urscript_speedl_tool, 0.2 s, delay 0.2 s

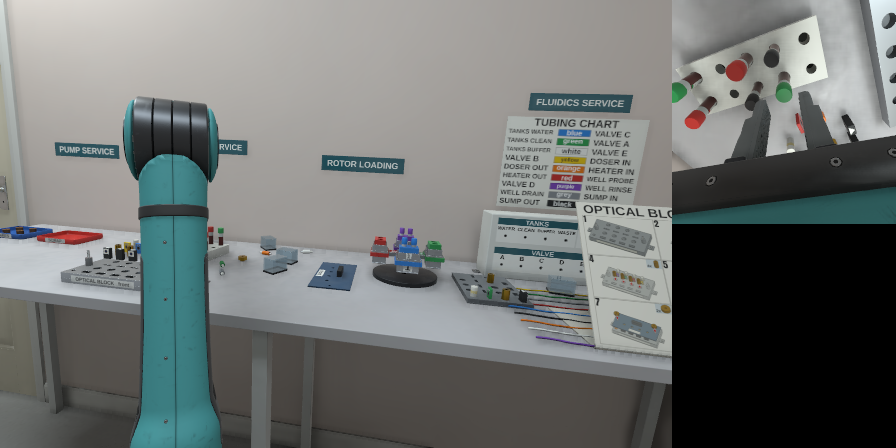R -452 189 1006, 0 100 0, -38 0 -93, 30. Base. Camera 312, 1 17 99, 100 -5 0

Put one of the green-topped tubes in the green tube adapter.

speedl(in_tool([0.001, 0.003, 0.039, 0.00, 0.00, 0.00]), a=5)
rq_move(184)
set_base([0.000, 0.000, 0.00])
